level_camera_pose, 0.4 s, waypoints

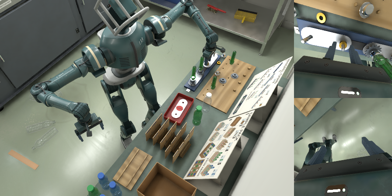R -358 1152 643, 0 100 0, -83 0 -56, 110. L 348 1293 1262, -1 100 1, -59 0 -81, 40. Base. Camera 1350, -5 80 60, 100 6 0
R411788411500600500417500444110 L587823566499600501441500419040 B500500500

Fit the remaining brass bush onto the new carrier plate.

L591814567
